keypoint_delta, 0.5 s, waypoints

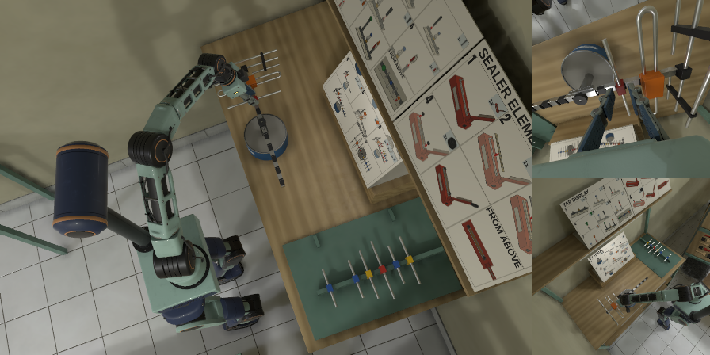R -231 1582 828, 30 95 9, -29 0 96, 31. Base. Camera 1782, -11 94 31, 99 11 0

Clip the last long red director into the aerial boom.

R498490498499500504502500495 B500500500
